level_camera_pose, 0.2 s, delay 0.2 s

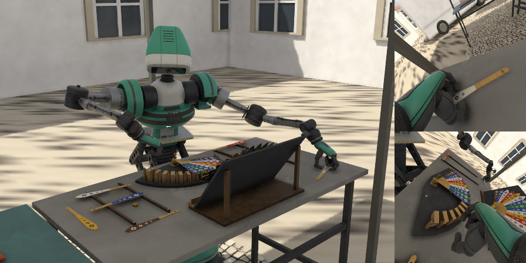R -199 639 1757, 0 100 1, 89 -1 46, 17, tips 17 24 107, 17 70 108, 6 43 74, -10 40 66, -21 39 60. L 579 761 1936, -6 99 -12, -86 1 51, 18, tips 17 -24 107, 17 -70 107, 6 -44 74, -10 -40 66, -21 -39 59. Base. Camera 757, 0 28 96, 100 1 0
R450660689500600501589499546017t500500500i500500500m500500500r500500500l500500500 L645690734494599488414501551018t500500500i500500500m500500500r500500500l500500500 B500500500

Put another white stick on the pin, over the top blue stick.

R450660689500600501589499546018 L645691734494599488414501551010t501495500i500505500r500500499
